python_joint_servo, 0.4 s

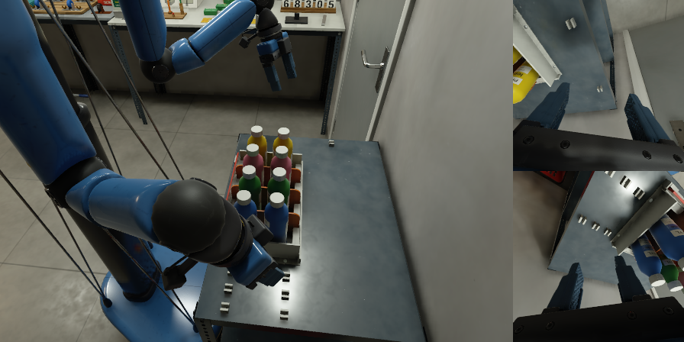R joints 29 -4 124 26 -109 -60, 416 -300 1054, 32 29 -90, -67 75 0, 46. L joints 25 -6 127 18 -107 -45, 416 300 1051, 33 -18 -93, 46 89 -1, 80. Torso joints 829. Base. Camera 442 -555 1517, -9 71 -70, 99 12 -2
right.servo_j([0.512, -0.074, 2.168, 0.448, -1.909, -1.050])
right.gripper.move(0.046)
left.servo_j([0.442, -0.104, 2.211, 0.321, -1.861, -0.791])
left.gripper.move(0.080)
torso.move(0.829)
base.move(0.000, 0.000, 0.000)

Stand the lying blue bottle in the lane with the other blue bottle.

left.servo_j([0.446, -0.102, 2.208, 0.318, -1.860, -0.798])
